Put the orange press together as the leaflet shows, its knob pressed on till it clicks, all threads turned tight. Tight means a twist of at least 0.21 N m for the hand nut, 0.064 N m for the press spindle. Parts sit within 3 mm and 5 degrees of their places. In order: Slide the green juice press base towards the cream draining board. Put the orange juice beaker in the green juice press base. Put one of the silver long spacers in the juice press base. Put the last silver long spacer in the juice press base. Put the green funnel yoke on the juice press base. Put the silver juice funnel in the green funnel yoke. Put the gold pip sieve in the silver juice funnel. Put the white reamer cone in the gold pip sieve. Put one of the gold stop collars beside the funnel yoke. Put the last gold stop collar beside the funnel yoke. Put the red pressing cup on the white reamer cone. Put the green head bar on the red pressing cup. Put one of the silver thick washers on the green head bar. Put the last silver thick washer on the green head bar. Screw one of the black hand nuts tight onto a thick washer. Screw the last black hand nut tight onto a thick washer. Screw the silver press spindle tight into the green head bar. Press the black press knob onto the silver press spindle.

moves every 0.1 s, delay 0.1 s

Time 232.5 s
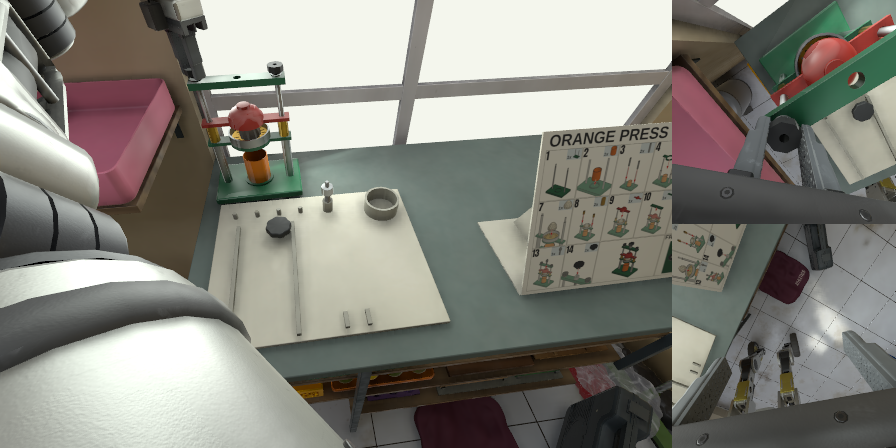C548 R614538284500600500575500434110e604496214 L429566407500600500575500434029e422521336 E541548

L500500500500554500500
L500500500500555500500
L500500500500556500500
L500500500500556500500
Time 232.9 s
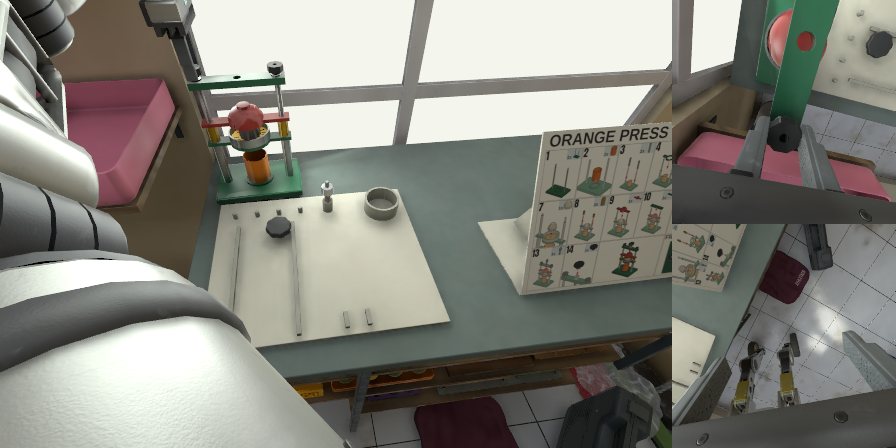C548 R614538284500600500575500434110e604496214 L429566407500600500505500400029e422521336 E541548

L500500500500556500500
L500500500500555500500
L500500500500555500500e500497499
L500500500500556500500
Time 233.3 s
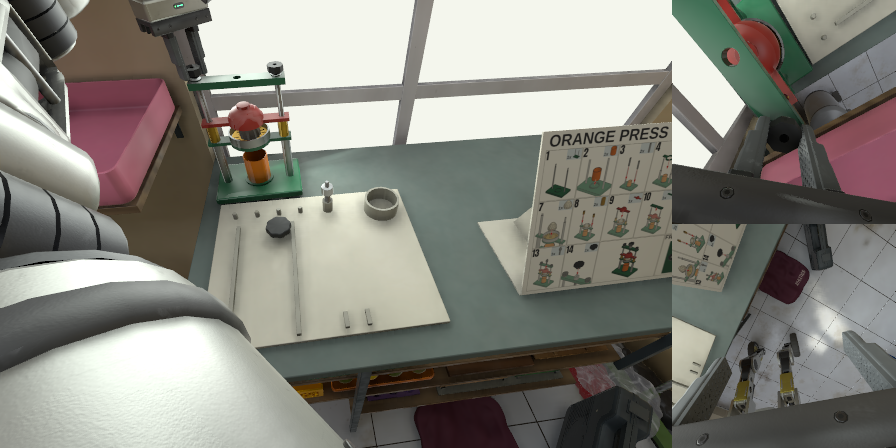C548 R614538284500600500575500434110e604496214 L429566407500600500429500429029e422522336 E541548

L500500500500556500500
L500500500500556500500
L500500500500556500500
L500500500500556500500
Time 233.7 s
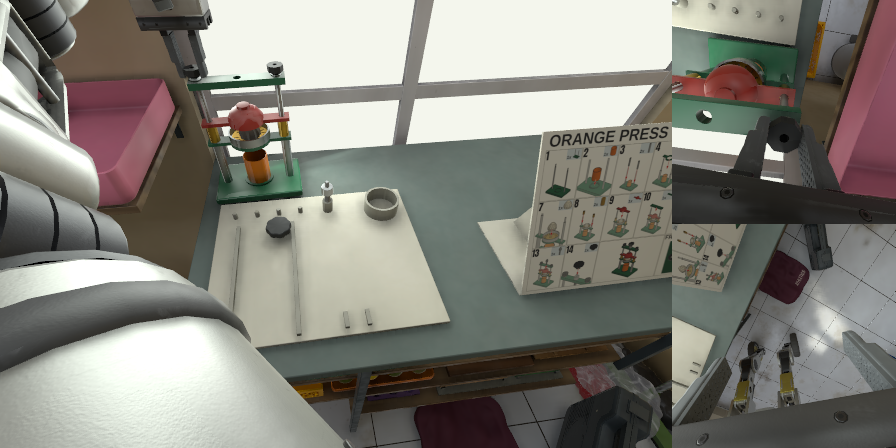C548 R614538284500600500575500434110e604496214 L429566407500600500400500506029e422521336 E541548

L500500500500555500500e500497499
L500500500500555500500
L500500500500556500500
L500500500500556500500
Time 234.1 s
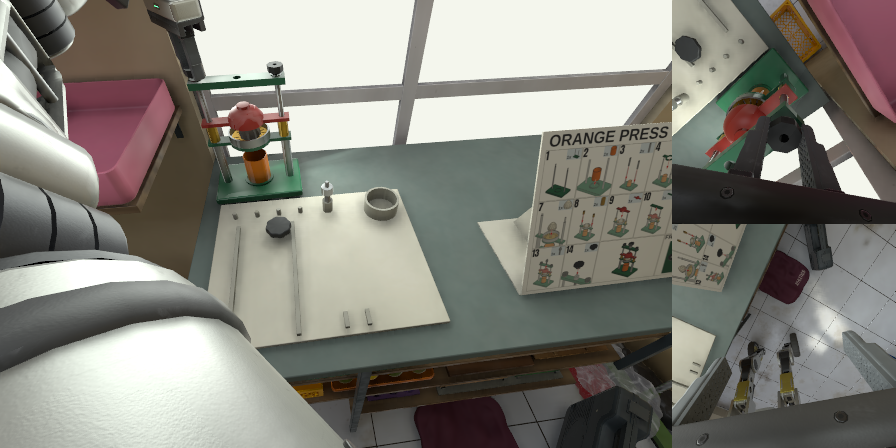C548 R614538284500600500575500434110e604496214 L429566407500600500446500584029e422521336 E541548

L500500500500556500500
L500500500500556500500
L500500500500556500500
L500500500500555500500e500496499
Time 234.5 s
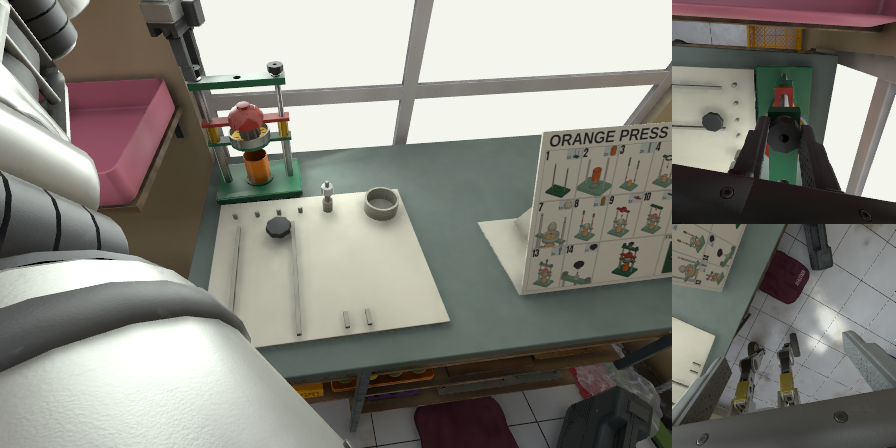C548 R614538284500600500575500434110e604496214 L429566407500600500516500599029e422522336 E541548

L500500500500555500500
L500500500500556500500
L500500500500556500500
L500500500500552500500
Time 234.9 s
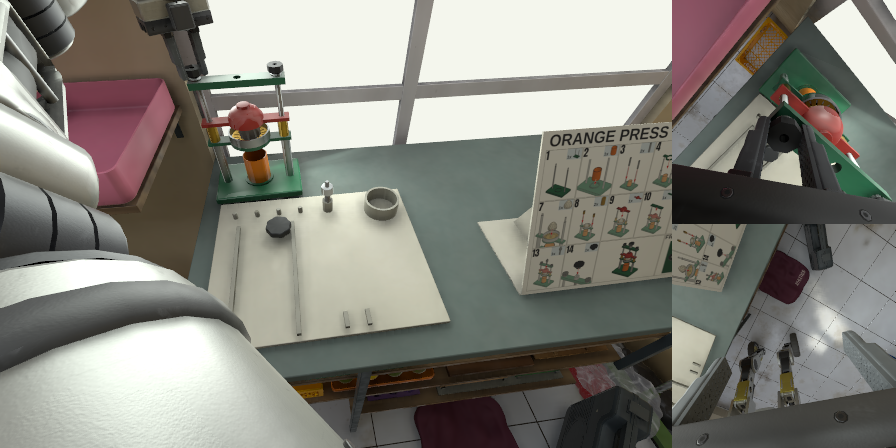C548 R614538284500600500575500434110e604496214 L429566407500600500584500554029e422521336 E541548

L500500500500533500500
hold
hold
hold
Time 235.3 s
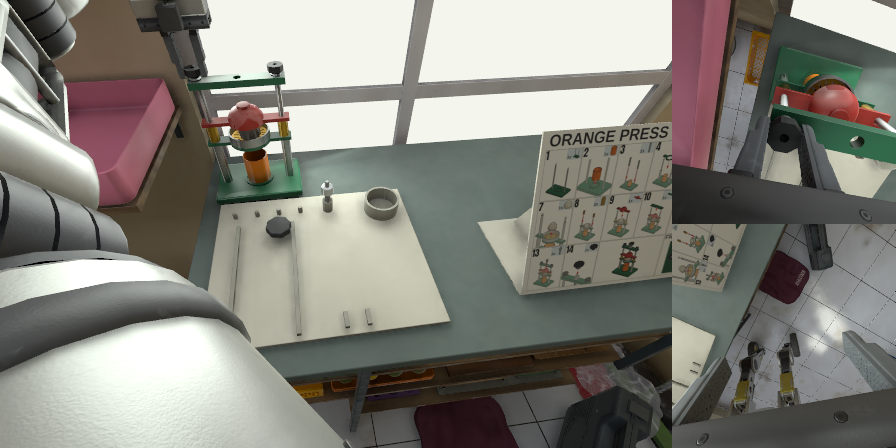C548 R614538284500600500575500434110e604496214 L429566407500600500598500518029e422521336 E541548

L500500500500500500510
L500500500500496500500
L500500500500476500500
L500500500500455500500
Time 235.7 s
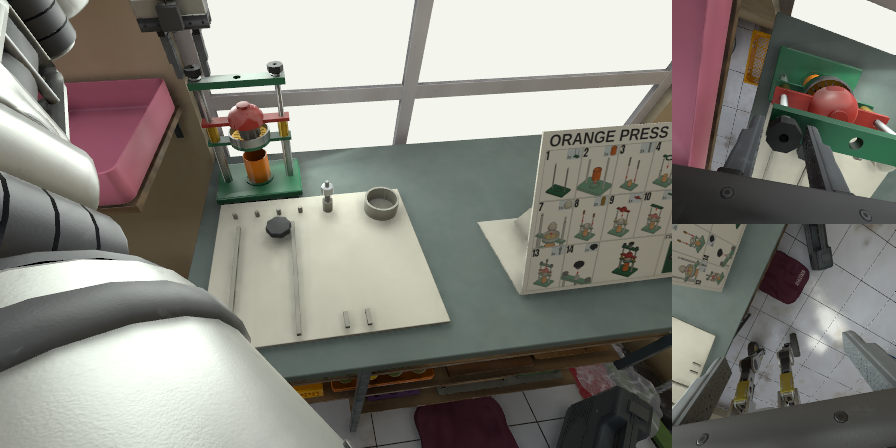C548 R614538284500600500575500434110e604496214 L429566407500600500597500525039e422521336 E541548

L500500500500446500500e500497500
L500500500500445500500
L500499500500445500500
L500500500500444500500
